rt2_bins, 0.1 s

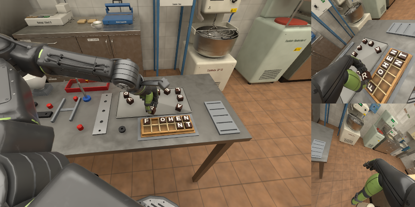R 391 -412 349, 0 0 -100, 100 0 0, 96, tips 15 -12 123, 21 106 124, 4 106 125, -13 107 122, -28 104 102. L 406 211 90, -10 -13 -99, -99 -11 12, 24, tips 15 -26 124, 24 -65 126, 7 -66 126, -10 -41 58, -22 -41 53. Base. Head 27 47. Camera 93 35 491, 62 31 -73, 45 -89 0

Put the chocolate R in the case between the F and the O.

0 128 128 128 128 128 128 0 128 128 128 128 128 128 128 128 128 128 128 128 128 128 128 125 125 125 127 129 149 231 128 128 128 128 128 128 128 128 128 128 128 128 128 128 128 128 128 128 128 128
